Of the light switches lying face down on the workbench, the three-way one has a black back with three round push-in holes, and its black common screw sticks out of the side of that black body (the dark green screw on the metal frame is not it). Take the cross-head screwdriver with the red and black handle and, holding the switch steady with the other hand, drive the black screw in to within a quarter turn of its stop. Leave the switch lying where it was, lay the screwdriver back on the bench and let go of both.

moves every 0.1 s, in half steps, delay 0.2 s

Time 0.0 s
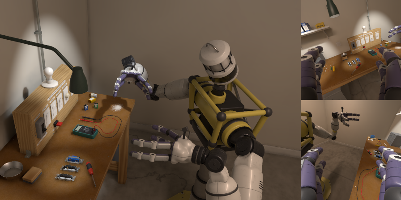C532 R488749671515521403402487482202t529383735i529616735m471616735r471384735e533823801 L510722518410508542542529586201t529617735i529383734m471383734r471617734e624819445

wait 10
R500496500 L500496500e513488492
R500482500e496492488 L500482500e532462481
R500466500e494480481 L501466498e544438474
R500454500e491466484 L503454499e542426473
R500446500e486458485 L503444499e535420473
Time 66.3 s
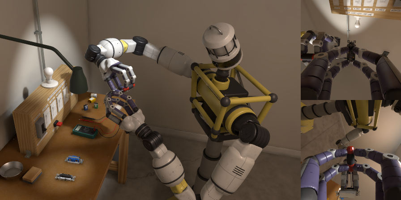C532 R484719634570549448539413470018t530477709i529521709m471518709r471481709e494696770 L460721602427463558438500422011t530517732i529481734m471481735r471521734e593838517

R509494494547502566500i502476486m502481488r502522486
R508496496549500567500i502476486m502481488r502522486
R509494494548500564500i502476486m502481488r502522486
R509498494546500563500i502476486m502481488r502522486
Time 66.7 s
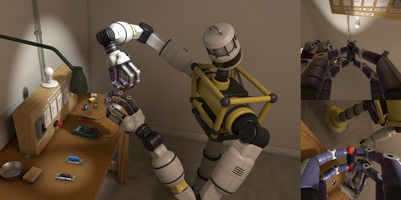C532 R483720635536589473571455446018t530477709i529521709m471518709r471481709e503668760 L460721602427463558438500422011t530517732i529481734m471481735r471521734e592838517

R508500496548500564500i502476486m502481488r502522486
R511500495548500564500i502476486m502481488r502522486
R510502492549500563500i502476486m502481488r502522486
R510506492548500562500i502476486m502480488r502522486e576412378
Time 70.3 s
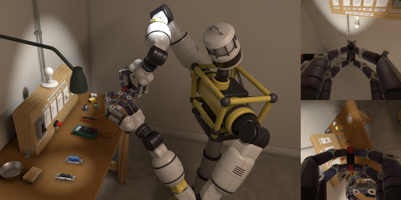C532 R481720634460586531568551448018t530477709i529521709m471518709r471481709e525634724 L459721601427463557438500421011t530517732i529481734m471481735r471521734e593838517

R494498501477500470500i502476486m502480488r502522486
R494498501475500469500i502476486m502480488r502522486
R494498501477500467500i502476486m502480488r502522486
R494498501477500467500i502476487m502480488r502522486e467544548
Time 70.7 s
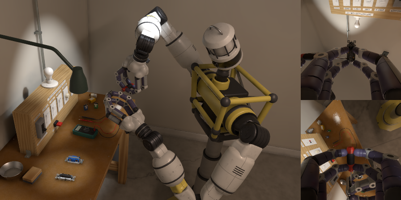C532 R481720633481597515577525442018t530477709i529521709m471518709r471481709e516643737 L459721601427463557438500421011t530517732i529481734m471481735r471521734e593838517

R496500499475500469500i502476486m502480488r502522486
R496500502475502469500i502476487m502480488r502522486
R495500504475502469500i502476486m502480488r502522486
R494500501477500467500i502476487m502480488r502522486
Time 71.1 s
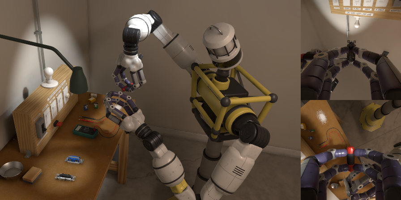C532 R482720633504600498580496440018t530477709i529521709m471518709r471481709e510653748 L459721601427463557438500421011t530517732i529481734m471481735r471521734e593838517

R496500499477500467500i502476487m502480488r502522486
R496500499475500469500i502476486m502481488r502522486
R494502501475500469500i502476487m502480488r502522486
R494502501477500467500i502476487m502480488r502522486
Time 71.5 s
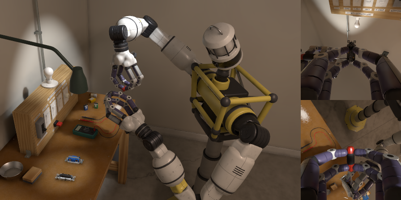C532 R482720633526595481576468444018t530477709i529521709m471518709r471481709e503665756 L459721601427463557438500421011t530517732i529481734m471481735r471521734e593838517

R494502501477500467500i502476487m502480488r502522486
R494502501477500467500i502476486m502480488r502522486
R497500501477500467500i502476487m502480488r502522486
R496502499475500469500i502476487m502480488r502522486
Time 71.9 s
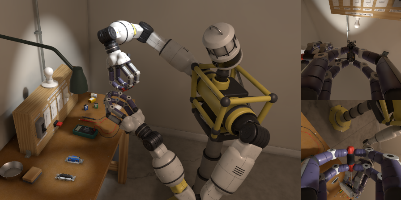C532 R482719633547581465565442452018t530477709i529521709m471518709r471481709e498679762 L459721601427463557438500421011t530518732i529481734m471481735r471521734e593838517

R496502499475500469500i502476487m502480488r502522486
R496502502477500467500i502476487m502481488r502522486
R496502499477500467500i502476487m502480488r502522486e488564521
R496504499477500467500i502476487m502480488r502522486
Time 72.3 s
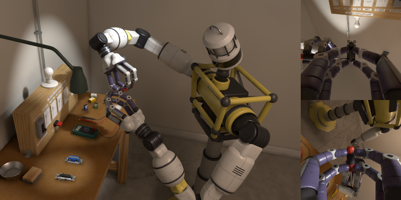C532 R483719632563562453550421464018t530477709i529521709m471518709r471481709e494693767 L459721601427463557438500421011t530517732i529481734m471481735r471521734e593838517

R497504501477500467500i502476487m502480488r502522486
R497504501477500467500i502476487m502480488r502522486
R496504499475500466500i502476487m502480488r502522486
R497502498477500467500i502476487m502480488r502522486
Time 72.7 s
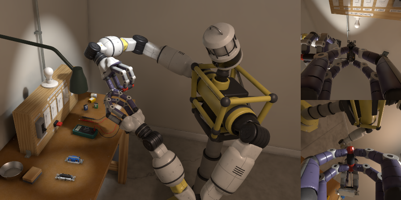C532 R483719632575537445530407479018t530477709i529521709m471518709r471481709e491707770 L459721601427463558438500421011t530517732i529481734m471481735r471521734e593838517

R498504499477500467500i502476487m502480488r502522486
R497504501475500466500i502476487m502480488r502522486
R497504501475500466500i502476487m502480488r502522486
R498504499477500467500i502476487m502480488r502522486
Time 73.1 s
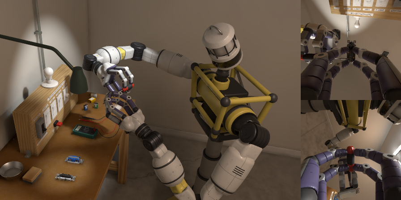C532 R483718632581509441508400497018t530477709i529521709m471518709r471481709e490722772 L459721601427463558438500421011t530517732i529481734m471481735r471521734e592838517

R499504497477500467500i502476487m502480488r502522486
R499504497475500466500i502476487m502480488r502522486e503570502
R497504498476500464500i502476487m502480488r502522486
R498504499477500467500i502476487m502480488r502522486
